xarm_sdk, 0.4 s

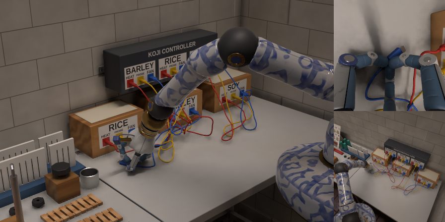R 618 317 803, 46 16 -87, 70 -68 24, 3, tips 0 -11 130, 7 4 128, -8 6 130. Base. Camera -495 1108 1548, 70 -60 -38, -65 -76 -1
arm.set_servo_cartesian([618.2, 317.0, 803.1, 164.4, -25.1, 52.6])
arm.set_gripper_position(20)
arm.move_thumb(0.0, -11.1, 130.5)
arm.move_index(6.7, 3.8, 128.5)
arm.move_middle(-8.4, 5.8, 130.4)
base.move(0.0, 0.0, 0.0)

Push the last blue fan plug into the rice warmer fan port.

arm.set_servo_cartesian([619.5, 316.2, 809.2, 163.7, -25.5, 52.5])
arm.set_gripper_position(0)
arm.move_thumb(0.0, -4.9, 127.8)
arm.move_index(1.1, 0.4, 126.3)
arm.move_middle(-0.2, -0.6, 124.8)
base.move(0.1, 0.0, 0.0)
